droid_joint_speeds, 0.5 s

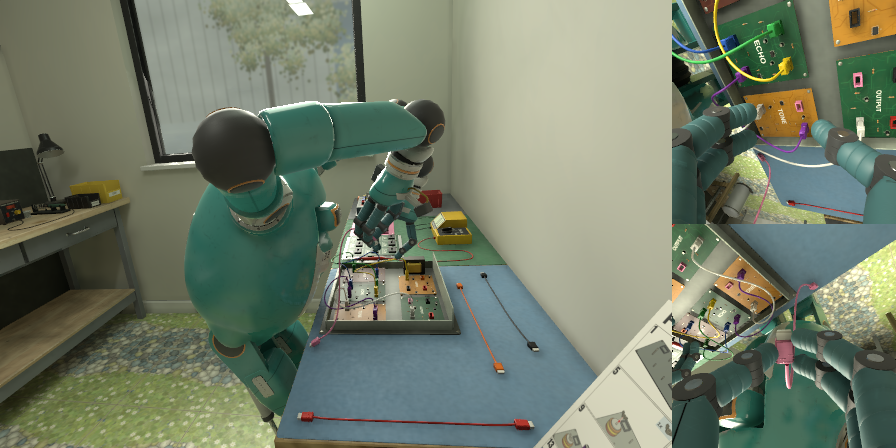R joints 144 103 -111 124 -39 91 -5, 282 -260 273, -37 32 -87, -63 -77 -1, 9, tips 0 -13 145, 12 14 146, -12 14 147. L joints 131 40 -101 109 -46 61 58, 312 -30 153, -36 -12 -93, 89 -33 -30, 42, tips 0 30 145, 12 -29 146, -12 -29 147. Torso joints 438. Base. Camera 305 -937 501, -13 95 -28, 99 11 -8

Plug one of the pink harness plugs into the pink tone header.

[0.28, 0.03, 0.43, -0.21, 0.44, 0.31, 0.74, 1.00, 0.000, 0.000, 0.000, 0.000, 0.000, 0.000, 0.000, 0.000, 0.000, 0.16, 0.37, -0.17, 0.26, -0.09, -0.34, 0.59, 0.67, 0.000, 0.000, 0.000, 0.000, 0.000, 0.000, 0.000, 0.000, 0.000, 0.000, 0.000, 0.000, 0.000]
